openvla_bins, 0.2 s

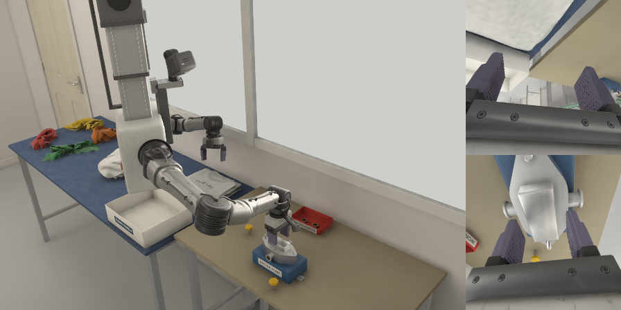R 172 306 1666, 6 89 45, -72 35 -60, 56. L -96 16 2185, 0 99 12, 91 5 -42, 94. Base. Camera 1173, -6 -89 -45

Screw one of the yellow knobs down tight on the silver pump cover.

122 127 105 127 106 117 124 128 128 128 128 128 128 255 128 128 128
